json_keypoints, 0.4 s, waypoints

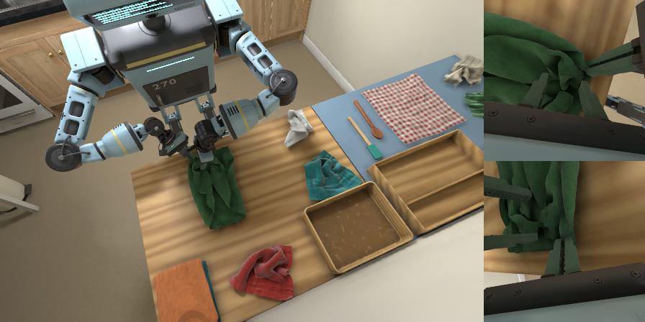R 328 -61 824, 42 42 -80, -1 -88 -47, 4. L 382 -26 854, -9 -28 -96, -100 2 9, 50. Base. Camera 888 6 1704, -45 13 -88, 37 93 -5
{"right": {"points": [277.2, -111.6, 920.5, 327.6, -50.4, 829.6, 327.4, -71.5, 818.4]}, "left": {"points": [392.7, 7.3, 968.7, 347.3, -25.5, 857.0, 416.9, -27.0, 851.0]}, "base": [0.0, 0.0, 0.000]}

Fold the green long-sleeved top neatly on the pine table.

{"right": {"points": [277.2, -111.7, 920.4, 327.6, -49.5, 830.1, 327.4, -72.6, 817.9]}, "left": {"points": [381.9, 0.8, 947.8, 339.9, -27.2, 833.5, 409.7, -28.2, 829.5]}, "base": [0.2, 0.0, 0.000]}
